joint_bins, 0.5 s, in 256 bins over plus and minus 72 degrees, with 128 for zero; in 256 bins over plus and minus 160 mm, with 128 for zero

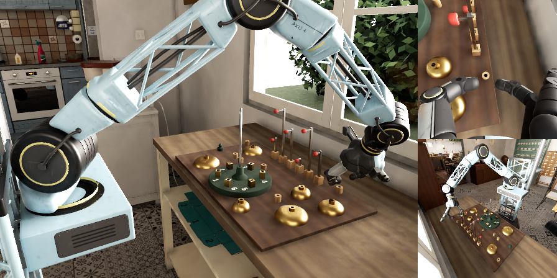R joints 26 49 10 86 36 51 -30, 838 -111 67, 21 52 -83, 96 -26 8, 31, tips 0 -29 158, 30 123 158, 0 26 160, -30 123 158. Torso joints 423. Base. Camera 41 -703 529, 45 83 -33, 88 -48 -2

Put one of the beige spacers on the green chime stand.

129 129 128 128 130 126 128 53 128 128 128 128 128 128 128 128 128 128 128 128 128 128 128 128
